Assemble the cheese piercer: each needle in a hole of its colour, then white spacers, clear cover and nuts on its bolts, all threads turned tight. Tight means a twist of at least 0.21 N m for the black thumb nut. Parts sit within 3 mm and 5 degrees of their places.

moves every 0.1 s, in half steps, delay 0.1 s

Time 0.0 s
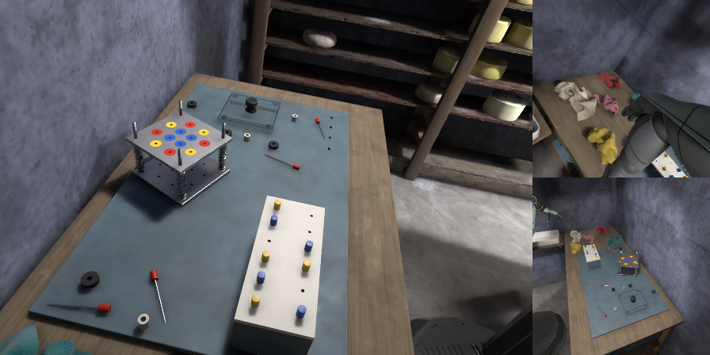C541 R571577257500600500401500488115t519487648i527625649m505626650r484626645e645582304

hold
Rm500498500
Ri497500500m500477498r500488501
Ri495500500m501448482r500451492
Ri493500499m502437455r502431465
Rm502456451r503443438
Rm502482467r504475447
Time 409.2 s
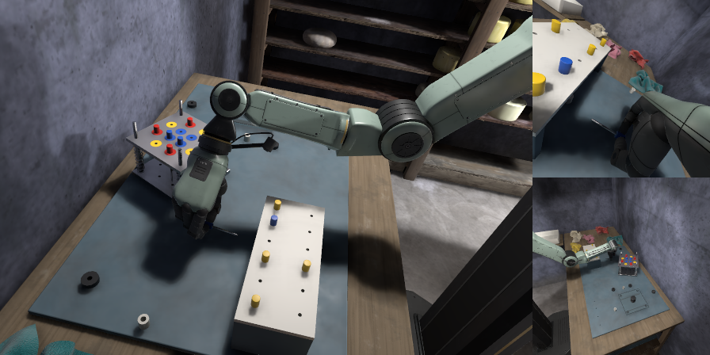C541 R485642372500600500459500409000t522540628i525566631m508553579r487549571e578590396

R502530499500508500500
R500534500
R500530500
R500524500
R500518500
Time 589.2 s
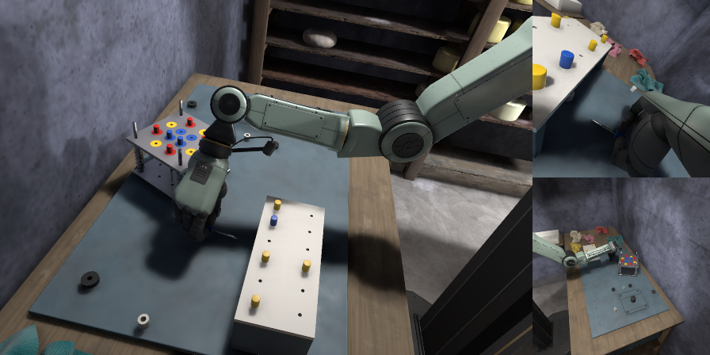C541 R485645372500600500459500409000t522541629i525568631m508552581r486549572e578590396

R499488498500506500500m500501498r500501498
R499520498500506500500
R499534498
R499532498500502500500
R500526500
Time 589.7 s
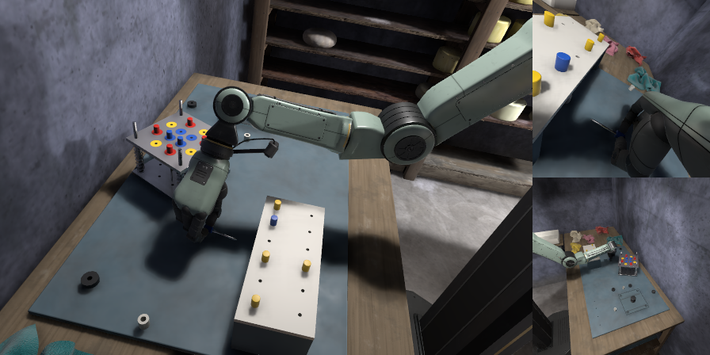C541 R485647371500600500455500411000t522541629i525568631m508553578r486550569e580591396

R503522500
R500512500
R500504500
hold
hold
Rt501503499i500497498
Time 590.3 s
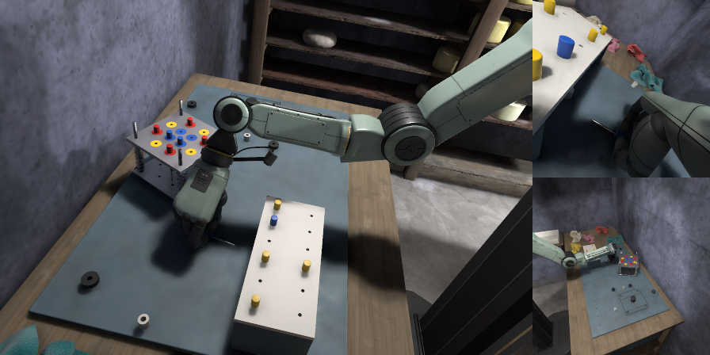C541 R485651371500600500455500411000t522541629i525568631m508553578r486550569e580592396

Rt500501500i500499500
Rt500499500i500501500
hold
Rt500499500i500501500
Rt500499500i500501500
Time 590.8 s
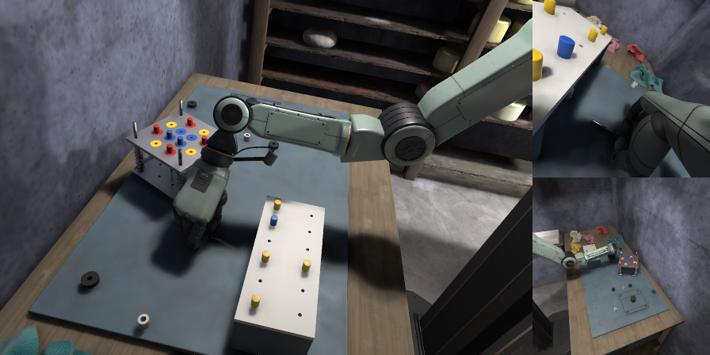C541 R485651371500600500455500411002t522540629i525569631m508553578r486550569e580592396

Rt500497500i500503500
Rt500494500i499508499m500499503r500499503
Rt500496500m500500507r500499506
Rt500499500m500500507r500499507
Rm500500507r500499506
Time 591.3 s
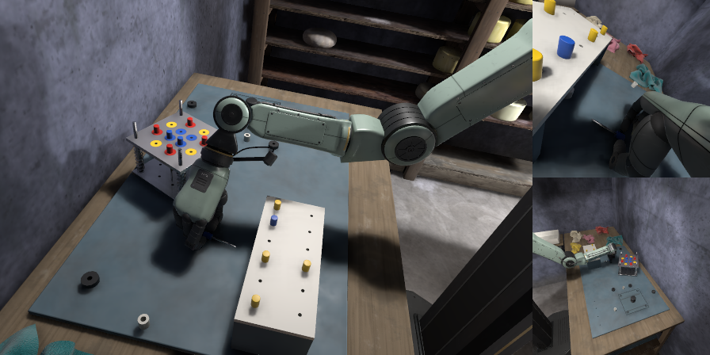C541 R485651371500600500455500411010t522535629i524576630m508552582r486549573e580592396

Rr500499504
Rm500500503
Rr500500501
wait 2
R500496500
R500484500
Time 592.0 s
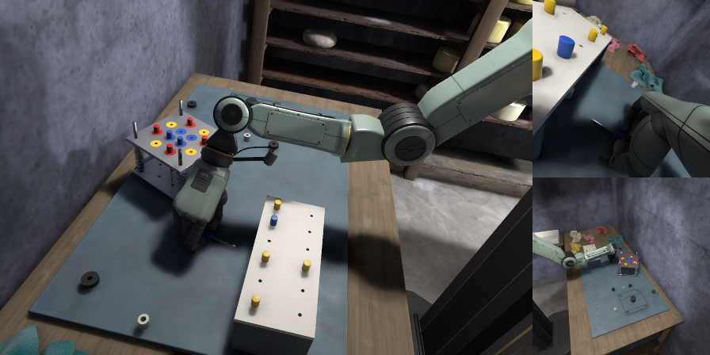C541 R485651371500600500455500411010t522535629i524577630m508552589r486548579e580592396

R500472500
R500460500
R500452500
R500454500
R500464500
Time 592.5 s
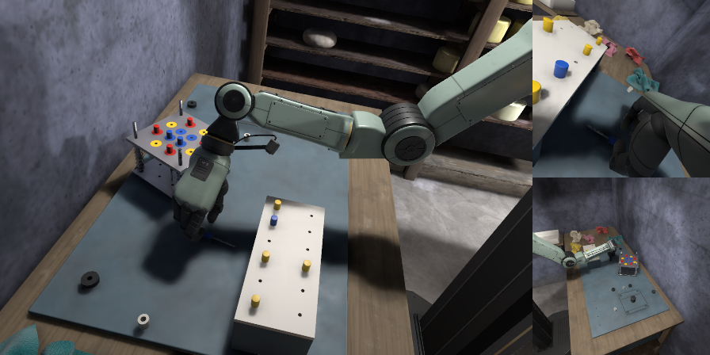C541 R485642371500600500455500411010t522535629i524577630m508552589r486548579e580592396

R498482501
hold
R500500500
hold
R500502500t500499500i499501500
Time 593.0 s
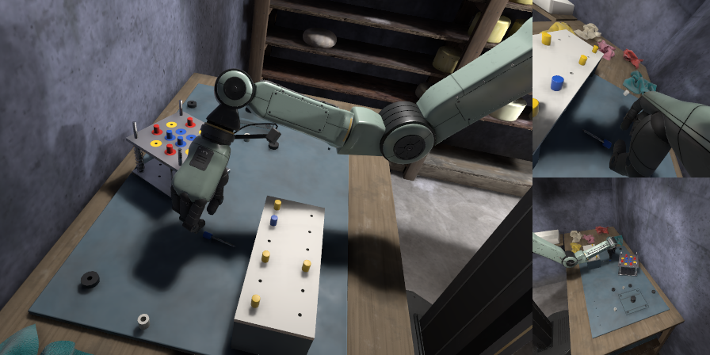C541 R485637372500600500455500411010t522535629i524577630m508552589r486548579e579591396

R500516500500498500500
R500530500500496500500
R500538503500494500500
R500540503500494500500
R500538500
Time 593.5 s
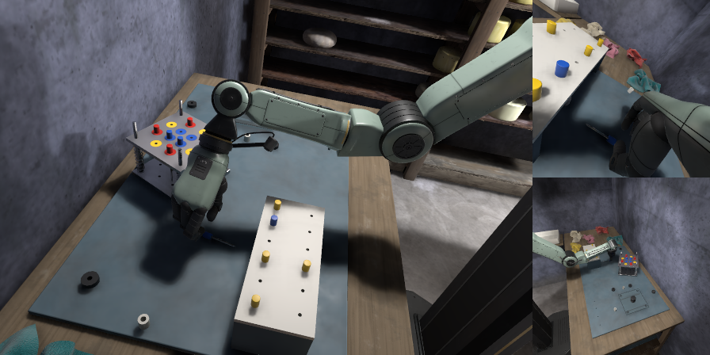C541 R485644372500600500458500409011t522535629i523578631m508552589r486548579e579590396

R500532500
R500524500
R500516500
R500508500
hold
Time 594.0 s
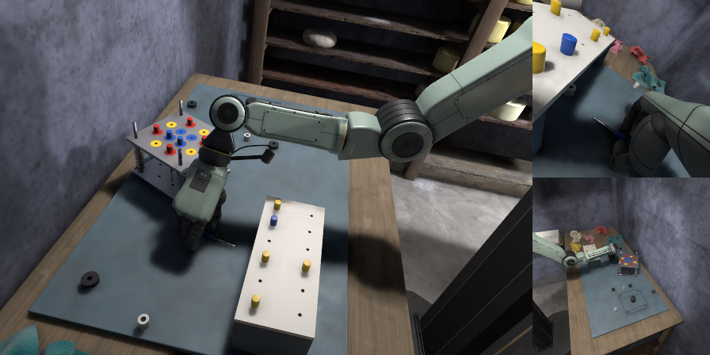C541 R485651372500600500459500409011t522535629i523578631m508552589r486548579e578590396

hold
Rt500502500i500498500
Rt501505500i501495500
hold
Rt500503500i500495500
Ri500495500
Rt500501500i501495500
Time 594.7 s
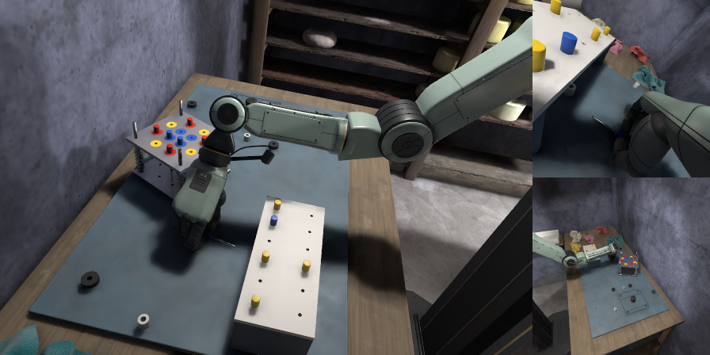C541 R485651372500600500459500409004t522539629i524573631m508552589r486548579e578590396

Rt500502500i501495500
Rt500504500i501495500
Rt500500499i500499499
Rt500502498i500498498m500500498r500500498
R500500500m500500496r500500496
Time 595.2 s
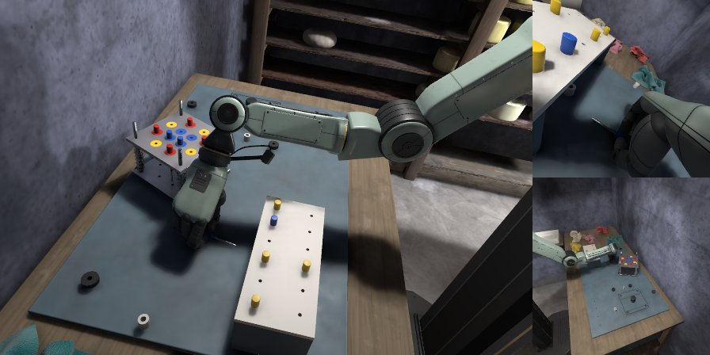C541 R485651372500600500459500409001t522540629i525568631m508552589r486548579e578590396

R500490500t501505498i501496498
R500480500t501504499m500500496r500500497
R502476499m500500496r500500497
R502474499m500500496r500500497
R500466500m500500496r500501497
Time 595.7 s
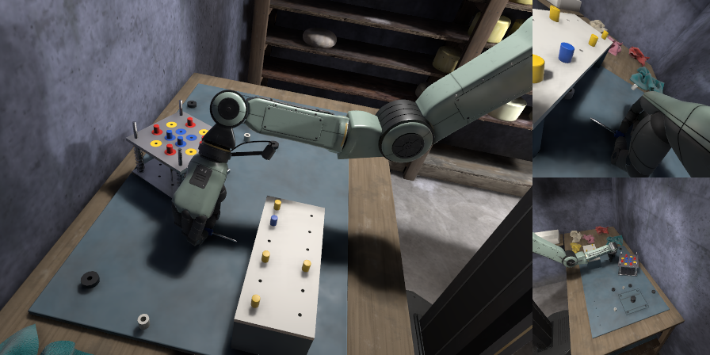C541 R485648372500600500458500409000t522541628i525568630m508553583r486549574e578590396

R500464500499502498500
R502490499500506500500i500497499m500501497r500501498
R502520499500506500500
R502532499r500501498
R499530498500502500500
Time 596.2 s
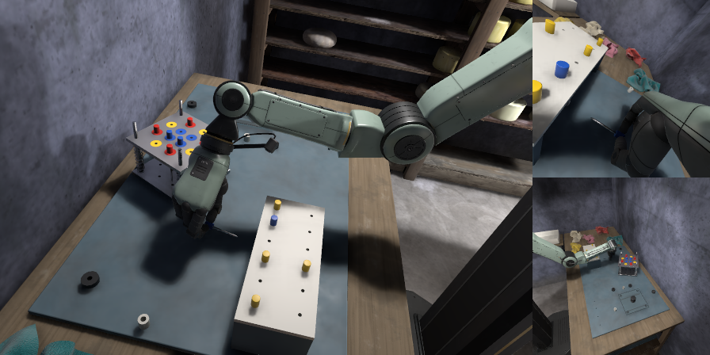C541 R485644372500600500456500410000t522541629i525568631m508553578r486550570e579591396

R500528500
R500522500
R500512500
hold
hold
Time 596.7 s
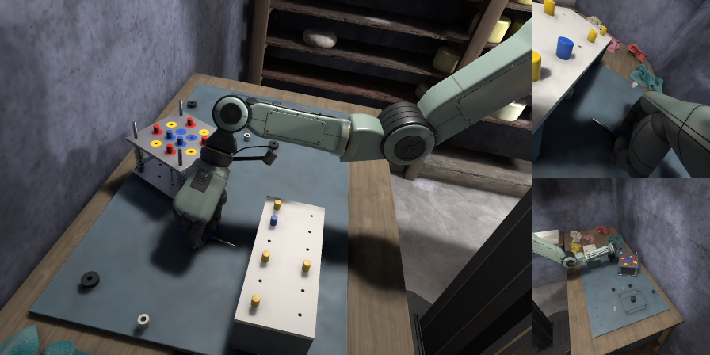C541 R485651371500600500455500411000t522541629i525568631m508554578r486551569e580591396

hold
Rt500502499i500498499
Rt501500500i500499500
Rt500499500i500501500
Rt500499500
Rt500499500i500501500
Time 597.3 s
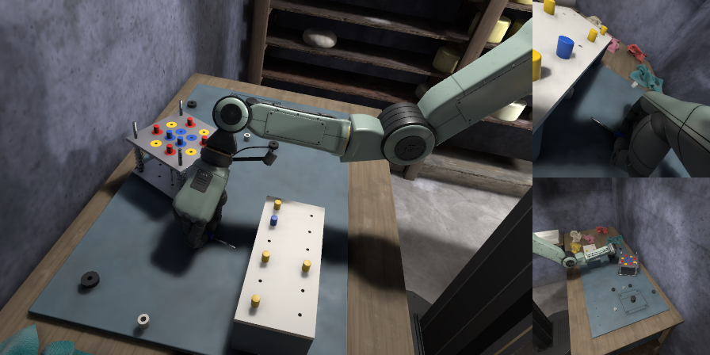C541 R485651371500600500455500411002t522540629i524569631m508554578r486551569e580591396

Rt500498500i500502500
Rt500495500i499505500m500500501r500500501
Rt500495500i499508500m500499506r500499505
Rt500497500m500500507r500499506
Rt499500500m499500507r500499507
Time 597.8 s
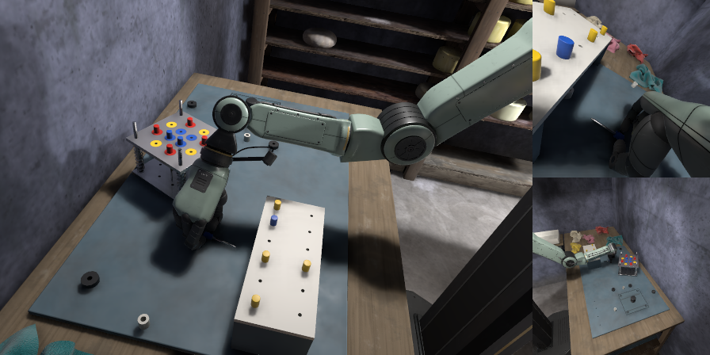C541 R485651371500600500455500411010t522535629i524576631m508553582r486550572e580591396

Rt500501500m499500506r500499505
Rr500499504
Rm500500502
Rm500500501
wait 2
R500492500
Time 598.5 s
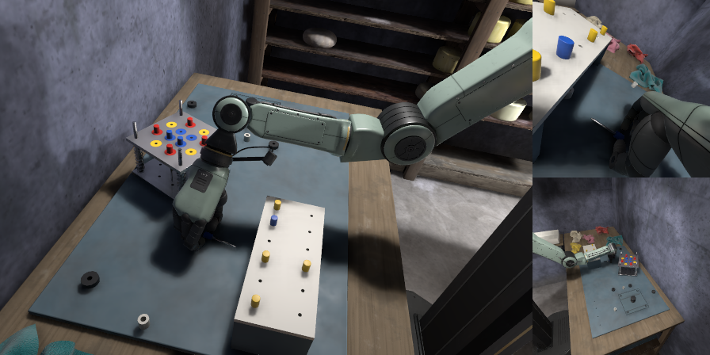C541 R485651371500600500455500411010t522536629i523578631m508553589r486548579e580591396

R500478500
R500464500
R500454500
R500452500
R500460500
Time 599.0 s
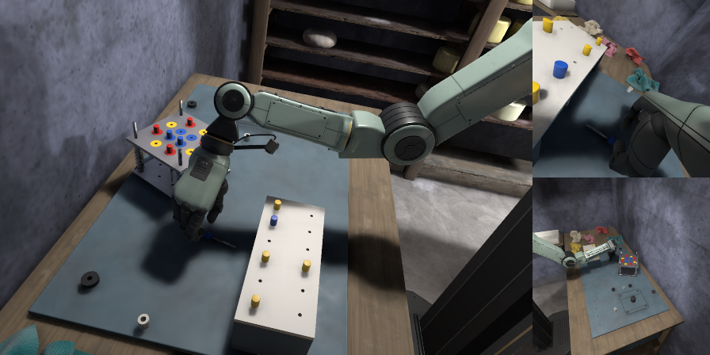C541 R485642371500600500455500411010t522536629i523578631m508553589r486548579e580591396

R500474500
R500488500
hold
hold
R501516502t500499500i500500499
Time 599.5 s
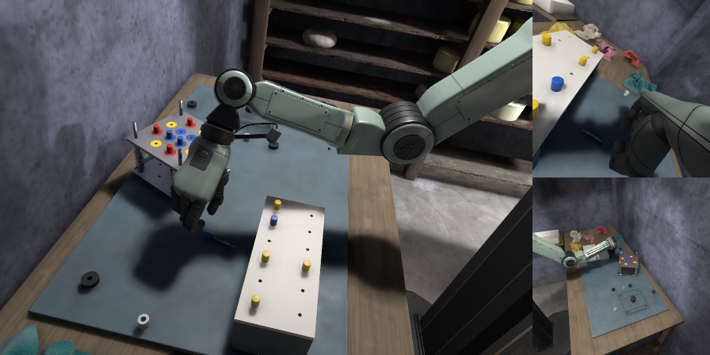C541 R485637371500600500455500411010t522536629i523578631m508553589r486548579e579591396

R501532502500498500500
R503540500
R501540502500498500500
R501538502500498500500
R500532500
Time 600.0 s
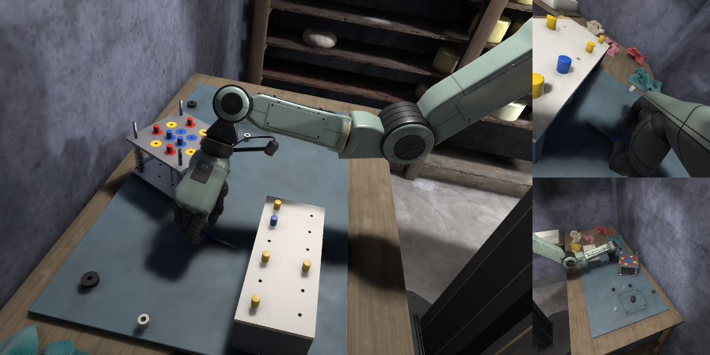C541 R485646372501600500456500410011t522535629i523578630m508553589r486548579e579591396

R502524499
R502516499
R500508500
hold
hold
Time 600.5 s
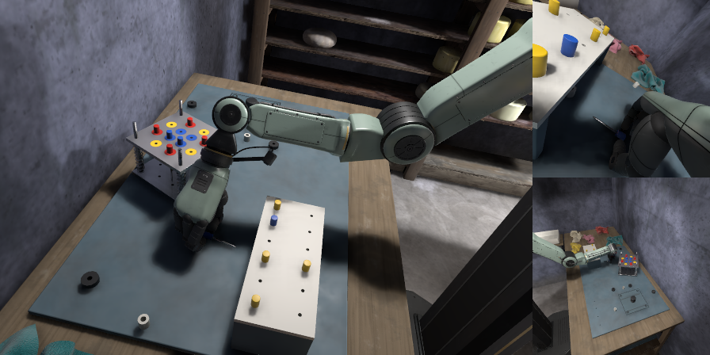C541 R485651372500600500457500410011t522535629i523578630m508553589r486548579e579591396

hold
Rt500503500i500497500
Rt500505500i500495500
hold
Ri501495500
Ri501495500
Rt500501500i501495500
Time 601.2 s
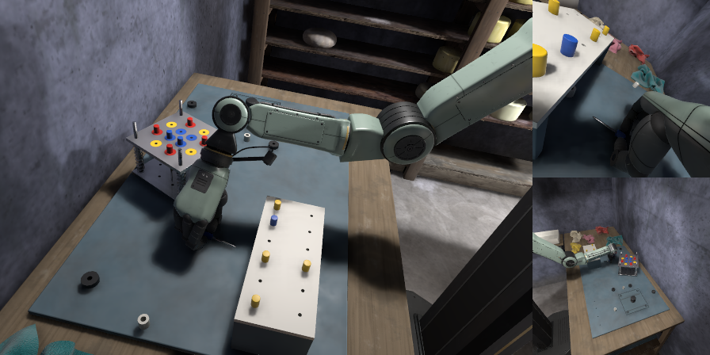C541 R485651372500600500456500410004t522540629i524573630m508553589r486548579e580591396

Rt500503500i500495500
Rt500504500i499500500
Rt500501499i500499499
Rt501502498i501497498m500500497r500501497
R500496500i501496498m500500496r500500496
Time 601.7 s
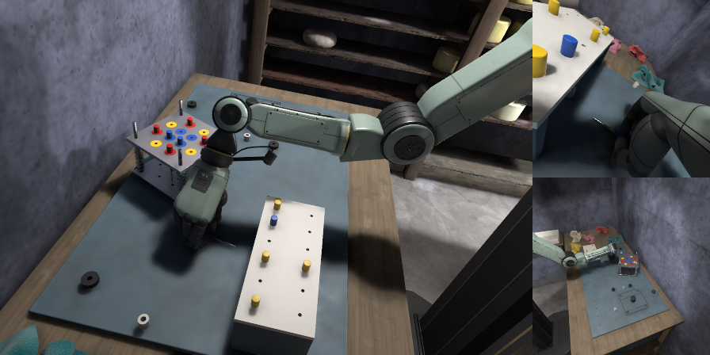C541 R485651372500600500456500410000t522542629i524569631m508553589r486548579e580591396

R500486500t501503499i501496499m500500496
R500478500t500503499m500500496r500500497
R500474500m500500496r500500497
R500470500t500504499i500496498m500500496r500500497
R499462498m500500496r500501497
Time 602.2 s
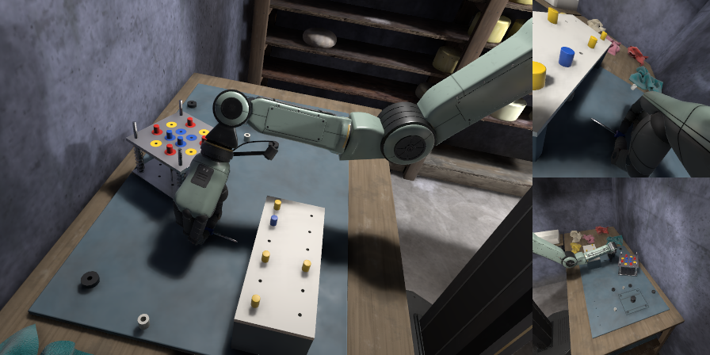C541 R485647372500600500456500410000t522541628i525568631m508553583r486549574e580591396

R499474498500502500500
R499506498
R500530500499502498500m500501499r500501498
R498532501
R498528501
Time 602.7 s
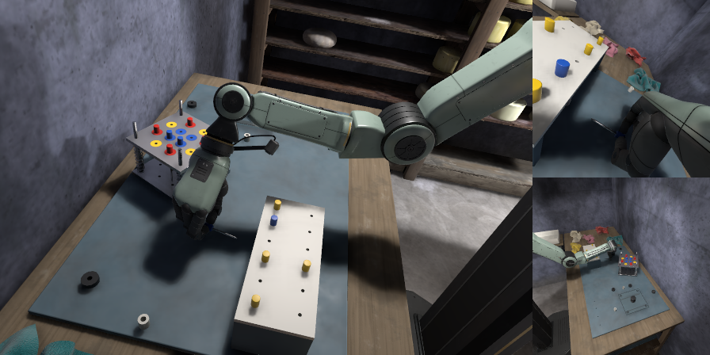C541 R485645371500600500455500411000t522541629i525567631m508553579r486550570e580591396

R500526500
R502518499
hold
hold
hold
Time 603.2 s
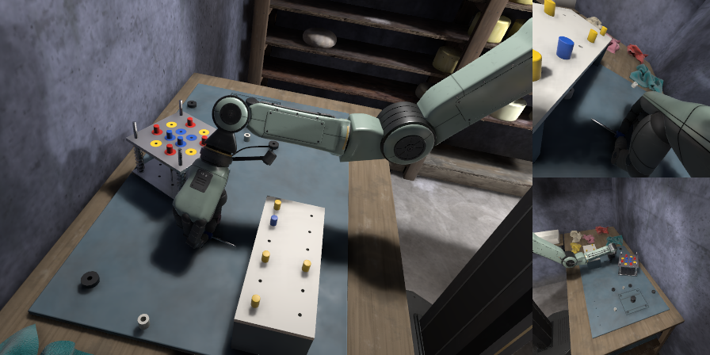C541 R485651371500600500455500411000t522541629i525567631m508554578r486551569e579591396

Rt500502499i500498499
Rt501500500i500499500
Rt500499500i500501500
Rt500499500
Rt500499500i500501500
Rt500499500i500502500
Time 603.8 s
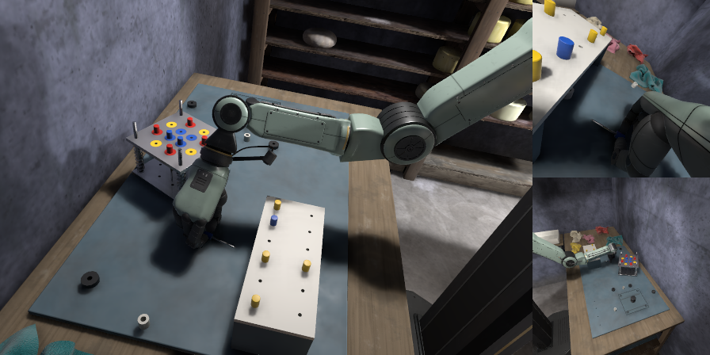C541 R485651371500600500455500411002t522540629i524569631m508554578r486551569e580591396

Rt500495500i499505500m500500501r500500501
Rt500494500i499508500m500499505r500499505
Rt500497500m500500507r500499507
Rm500500507r500499506
Rm500499506r500499505
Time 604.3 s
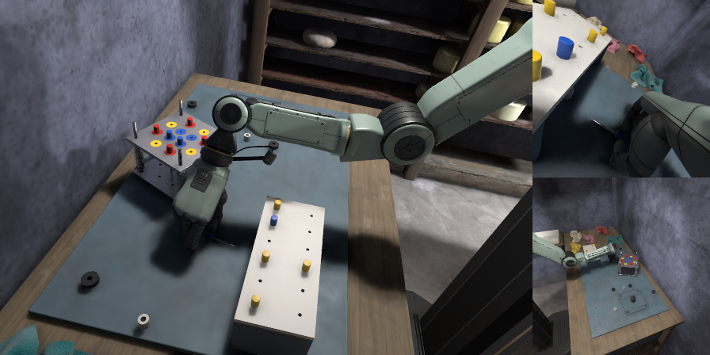C541 R485650371500600500455500411011t522535629i523576631m508553583r486549574e580591396

Rm500499504
Rm500500502
Rm500500501r500500501
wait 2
R500492500
R500478500
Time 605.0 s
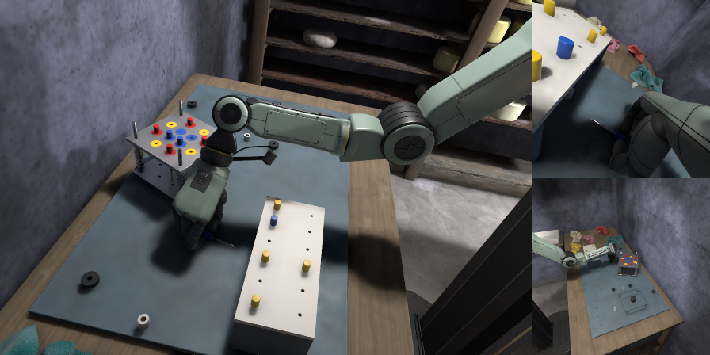C541 R485650371500600500455500411010t522535629i523577631m508552589r486548579e580591396

R500464500
R500454500
R500454500
R500460500
R500474500
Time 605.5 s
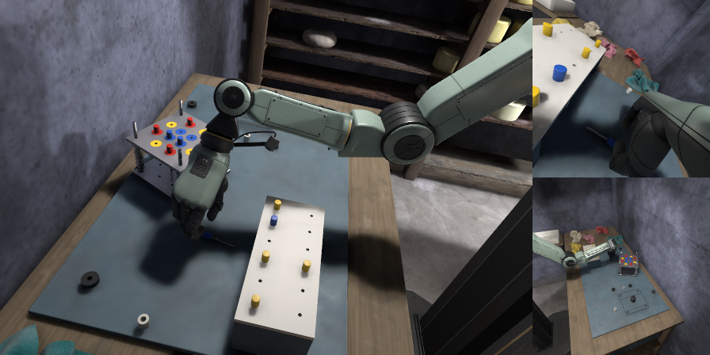C541 R485641371500600500455500411010t522535629i523577631m508552589r486548579e579591396

R500488500
hold
hold
R498516501500498500500t500499500i500501499
R500532503500496500500
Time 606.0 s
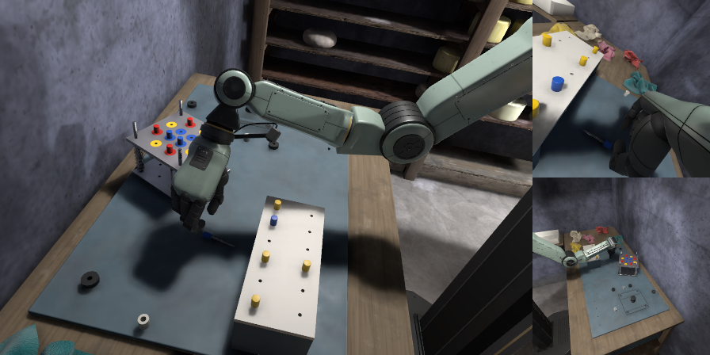C541 R485637371500600500455500411010t522535629i523577631m508552589r486548579e579591396

R501540502500496500500
R501542502501496502500
R500538500
R500532500
R500524500
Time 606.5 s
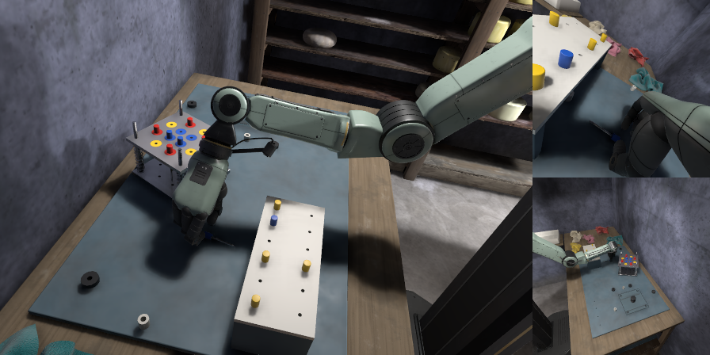C541 R485647372500600500458500409011t522535629i523578630m508552589r486549579e579590396

R500516500500500500500
R500508500
hold
hold
Rt500502500i500499500
Rt500505500i500496500
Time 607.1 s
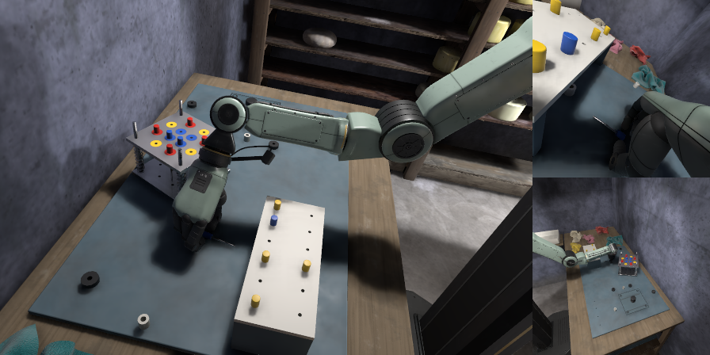C541 R485651372500600500458500409011t522535629i523578630m508552589r486549579e578590396

Ri500496500
Ri500495500
Ri500495500
Rt500501500i500495500
Rt500501500i500495500
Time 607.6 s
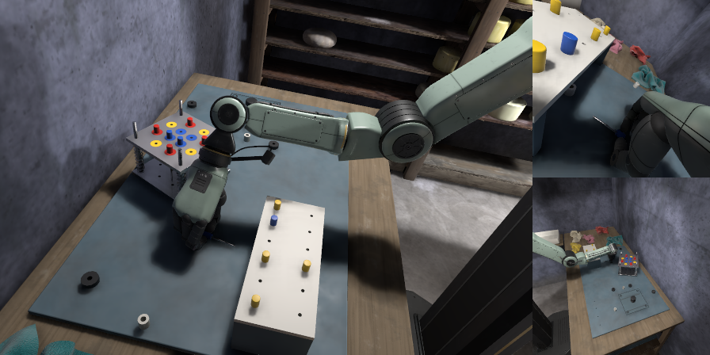C541 R485651372500600500458500409003t522540629i524572630m508552589r486549579e579590396

Rt500503500i500495500
Rt500504500i500499500
Rt500501499i500499499
Rt501502498i501497498m500500497r500500497
Rm500500496r500500496
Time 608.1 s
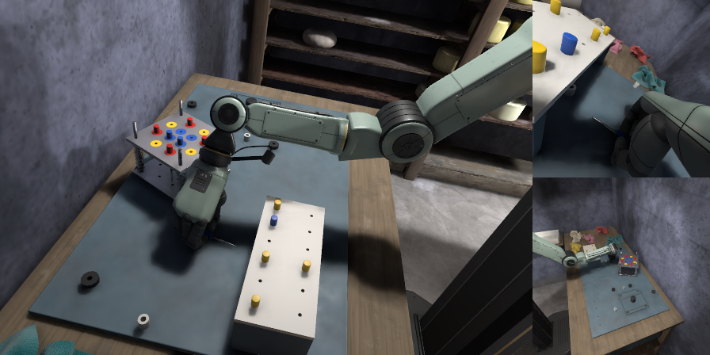C541 R485651372500600500458500409000t522541629i524569631m508552589r486549579e578590396

R500498500t501504498i501496498m500500496
R500490500m500500496r500500497
R500480500m500500496r500500497
R500476500m500500496r500500497
R500474500m500500496r500501497
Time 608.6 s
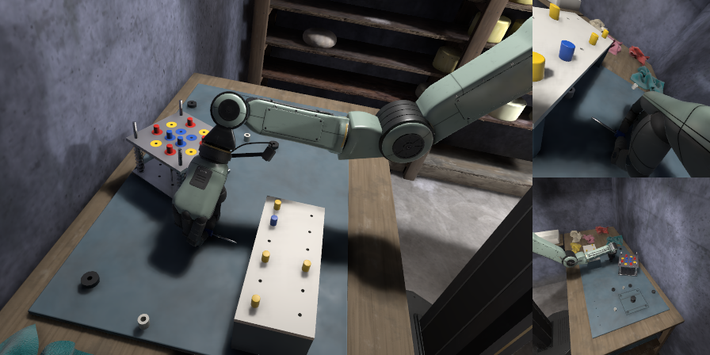C541 R485648372500600500458500409000t522541628i525568630m508552582r486549573e579590396

R500466500
R502462499500502500500m500501498r500501498
R502488499500504500500
R502522499499506498500r500501498
R499534498
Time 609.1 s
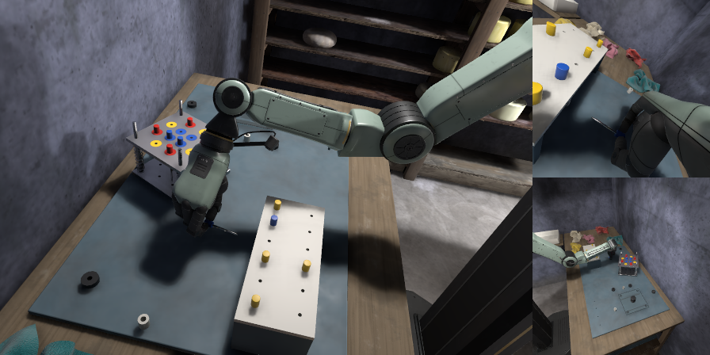C541 R485643372500600500456500410000t522541628i525568630m508553578r486550570e579591396

R499530498
R500526500
R501524502
R500512500
hold
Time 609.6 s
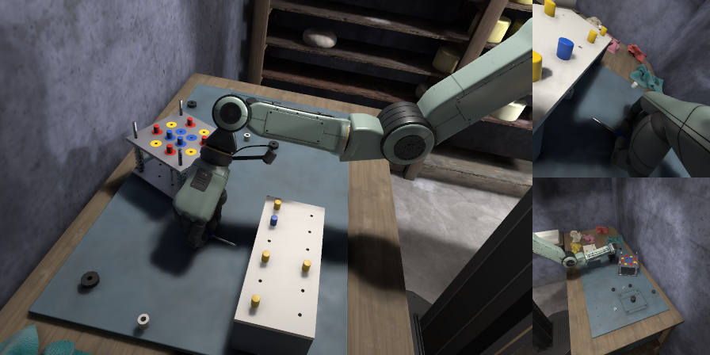C541 R485651372501600500455500411000t522541628i525568630m508553578r486551569e579591396

hold
hold
Rt500502499i500497499
Rt500501500i500499500
Rt500499500i500501500
hold
